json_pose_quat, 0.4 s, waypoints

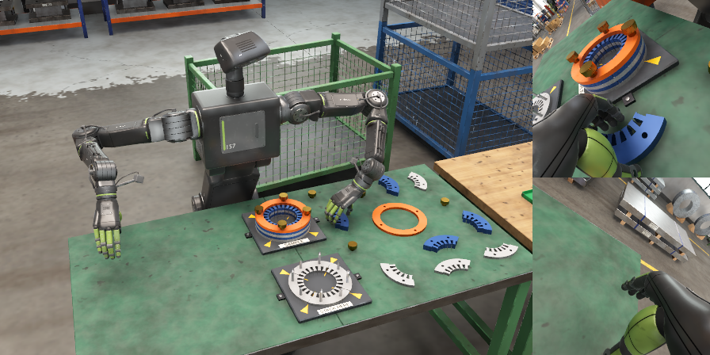R 333 -483 169, 0 1 -100, 99 -17 0, 96, tips 15 -12 123, 21 106 124, 4 106 125, -13 107 122, -28 104 102. L 260 312 26, -9 -2 -100, -4 100 -2, 65, tips 15 -7 124, 21 -87 125, 4 -87 126, -12 -87 122, -27 -88 110. Base. Camera 1725 -465 1217, -80 27 -53, 33 94 -1
{"right": {"position": [0.333, -0.483, 0.169], "rotation": [0.002, -0.765, -0.644, -0.002], "gripper": 0.096, "thumb": [0.015, -0.012, 0.123], "index": [0.021, 0.106, 0.124], "middle": [0.004, 0.106, 0.125], "ring": [-0.013, 0.107, 0.122], "little": [-0.028, 0.104, 0.102]}, "left": {"position": [0.260, 0.312, 0.026], "rotation": [0.043, 0.021, -0.999, 0.009], "gripper": 0.065, "thumb": [0.015, -0.007, 0.124], "index": [0.021, -0.087, 0.125], "middle": [0.004, -0.087, 0.126], "ring": [-0.012, -0.087, 0.122], "little": [-0.027, -0.088, 0.110]}, "base": [0.000, 0.000, 0.000]}

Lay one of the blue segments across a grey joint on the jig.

{"left": {"position": [0.260, 0.312, 0.023], "gripper": 0.062, "thumb": [0.015, -0.010, 0.124], "index": [0.021, -0.084, 0.125], "middle": [0.004, -0.084, 0.126], "ring": [-0.012, -0.084, 0.122], "little": [-0.027, -0.087, 0.110]}}
